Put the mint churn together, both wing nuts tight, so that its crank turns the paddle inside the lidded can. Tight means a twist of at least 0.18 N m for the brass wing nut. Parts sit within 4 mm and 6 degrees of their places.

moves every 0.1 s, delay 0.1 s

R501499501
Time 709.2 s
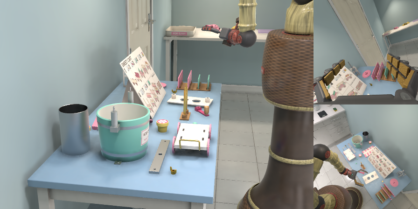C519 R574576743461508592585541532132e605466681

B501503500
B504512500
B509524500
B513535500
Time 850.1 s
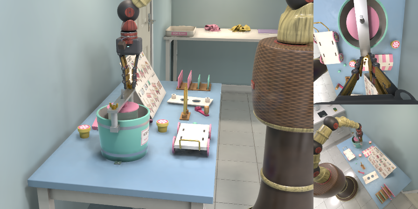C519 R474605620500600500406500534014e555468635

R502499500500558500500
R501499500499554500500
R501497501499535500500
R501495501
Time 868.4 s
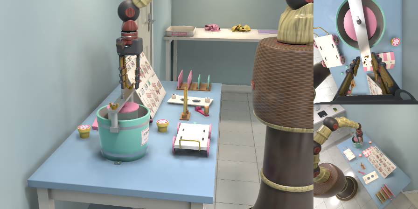C519 R475605620500600501403500523038e556469635

R501498502500444500500
R502498501500444500500
R502498501500444500500
R501498501500444500500
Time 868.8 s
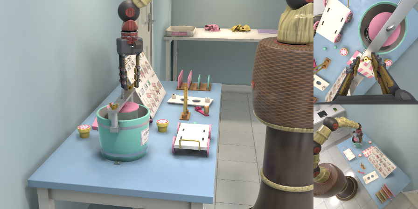C519 R474605620500600501416500446038e556469635

R501498501500444499500
R501498501500444499500
R501498501500444500500
R501498501500444500500
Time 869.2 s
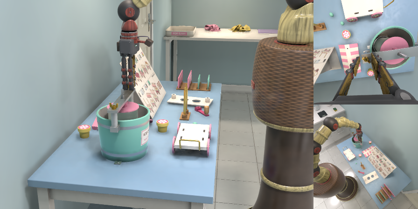C519 R474605620500600500480501402038e556469635

R501498501500444500500
R501498501500444500500
R501498501500444500500
R501498501500444500500
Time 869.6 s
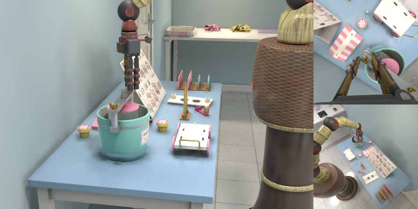C519 R474605620500600500557500418038e556469635

R501498501500444500500
R501498501500444500500
R501498501500444500500
R501498501500444500500
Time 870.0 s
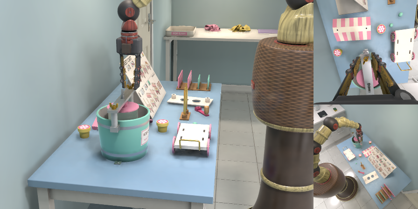C519 R474605620500600500599500483038e556469635

R501498500500444500500
R502498500500444500500
R502498501500444500500
R502498501500444500500
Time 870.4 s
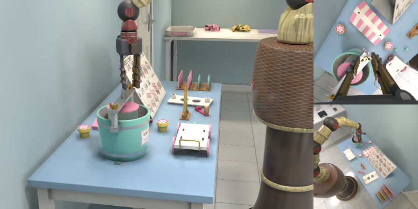C519 R474605620500600500581500559038e556469635

R501498501500444500500
R501498501500447500500
R501498501499466500500
R502498501499487500500
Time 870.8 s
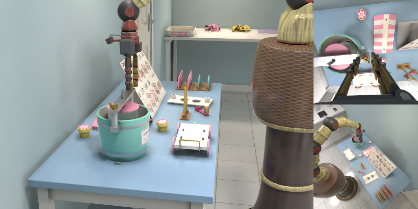C519 R474605620500600500515500599038e556469635

hold
hold
R501498501500500500462
hold
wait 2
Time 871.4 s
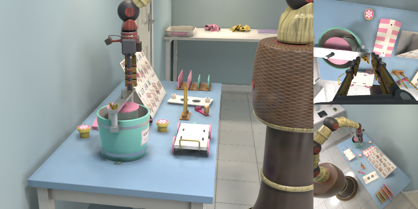C519 R474605620500600500503500600038e556469635

hold
hold
hold
hold
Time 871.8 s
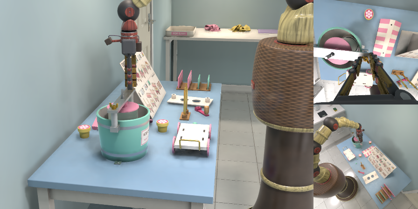C519 R474605620500600500503500600022e556469635

hold
hold
R501498501500504500500
R501498501500522500500
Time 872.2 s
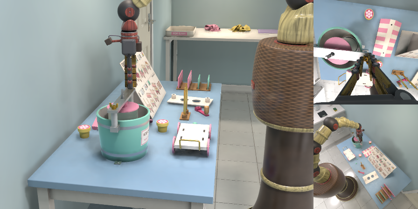C519 R474605620500600500503500600014e556469635

R501498501500542500500
R501498501500552500500
R501498502500554500500
R501498502500555500500
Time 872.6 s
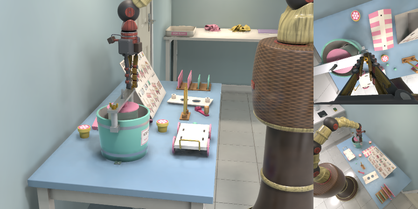C519 R474605620500600499550501587013e556469635

R501498502500555500500
R501498502500555500500
R501498502500555500500
R502498502500555500500
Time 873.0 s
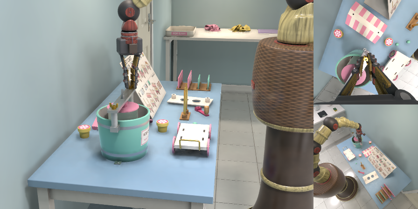C519 R474605620499600500596501527013e556469635

R502498502500554500500
R502498502500554500500
R502498502500555500500
R502498502500555500500
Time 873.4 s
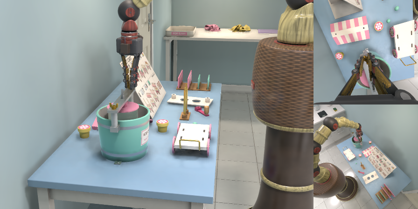C519 R474605620499600500587501451013e556469635

R502498502500555500500
R502498502499555500500
R502498502499555500500
R503497502500554500500
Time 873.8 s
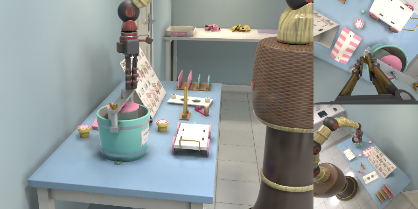C519 R474605620500600501527501404013e556469635

R503497502500554500500
R503497502500555500500
R503497501500555500500
R502497501500555500500
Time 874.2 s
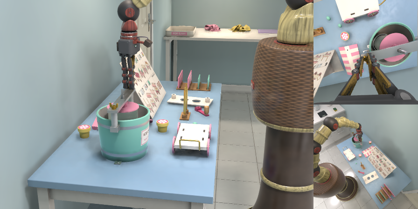C519 R474605620500600501452501412013e556469635

R502497501500555500500
R502497501500555500500
R502497501500554501500
R502497501500554501500
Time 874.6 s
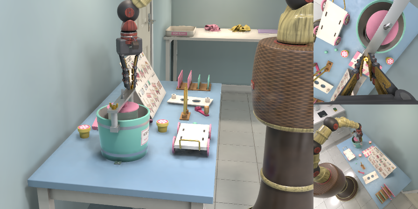C519 R474605620501600501404501472013e556469635

R502497501500555501500
R502497501500555500500
R502497501500555500500
R502497501500555500500
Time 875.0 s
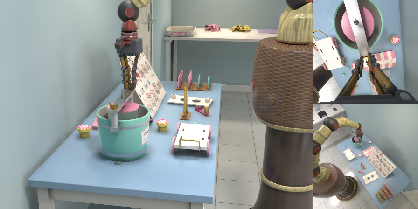C519 R474605620500600500412500547013e556469635

R502497501500551501500
R502497501500533501500
R502497501500513500500
hold
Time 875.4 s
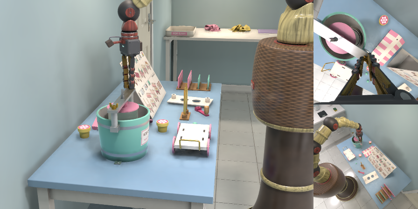C519 R474605620500600500460500592013e556469635

hold
R502497501500499500525
hold
R502497501500497500500
R502497501500494500500
R502497501500486500500
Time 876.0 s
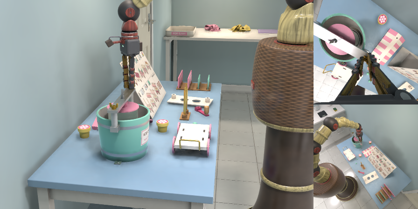C519 R474605620500600500461500592013e556469635

R501497501500475500500
R501498501500461500500
R501499501500451500500
R501499501500446500500
